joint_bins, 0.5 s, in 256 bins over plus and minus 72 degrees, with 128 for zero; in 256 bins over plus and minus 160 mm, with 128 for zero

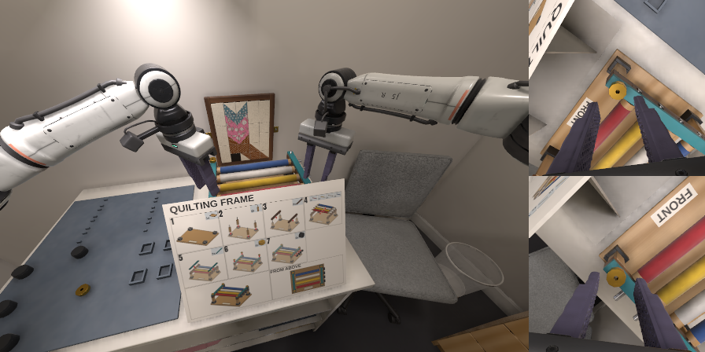R joints 105 23 -106 68 -73 87 -99, 568 -156 197, 0 0 -100, 61 79 0, 44. L joints 87 37 -71 94 88 -100 24, 504 156 217, 8 -10 -99, 55 84 -4, 44. Torso joints 391. Base. Head 0 40. Camera 155 0 550, 76 0 -64, 0 -100 0

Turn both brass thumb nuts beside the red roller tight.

128 128 128 128 128 128 128 88 128 120 123 120 126 122 131 87 128 128 128 128 128 128
